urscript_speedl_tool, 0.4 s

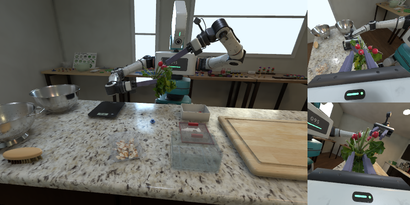R 14 195 802, 98 -17 9, 4 -26 -97, 32. L 84 77 759, -76 56 32, 34 -7 94, 40. Base. Camera 391, 1 38 93, 100 -2 0

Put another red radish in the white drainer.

speedl(in_tool([0.000, 0.000, 0.000, 0.00, 0.00, 0.00]), a=5) # right
rq_move(203) # right
speedl(in_tool([0.033, -0.005, 0.089, -0.01, -0.01, 0.00]), a=5) # left
rq_move(181) # left
set_base([0.000, 0.000, 0.000])
